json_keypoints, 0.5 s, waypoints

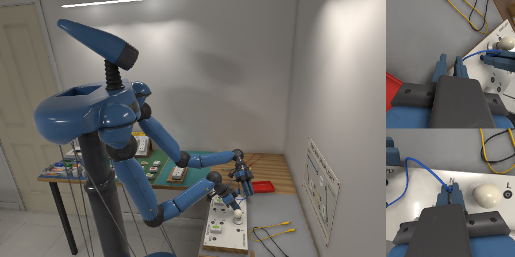R 550 -52 53, 51 2 -86, 3 -100 0, 10. L 637 46 70, 16 -71 -68, -84 -46 29, 19. Base. Camera 332 -1032 888, 2 93 -36, 100 -4 -6
{"right": {"points": [488.8, -54.1, 156.3, 549.7, -36.7, 53.3, 550.7, -66.8, 53.2]}, "left": {"points": [618.6, 131.9, 151.6, 621.1, 37.4, 75.2, 653.8, 55.5, 63.9]}, "base": [0.0, 0.0, 0.000]}

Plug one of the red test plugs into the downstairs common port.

{"right": {"points": [486.0, -53.6, 165.6, 547.3, -29.1, 62.9, 548.8, -74.1, 63.0]}, "left": {"points": [617.4, 136.9, 156.5, 618.3, 41.5, 80.6, 654.4, 61.5, 68.2]}, "base": [0.4, 0.1, 0.000]}
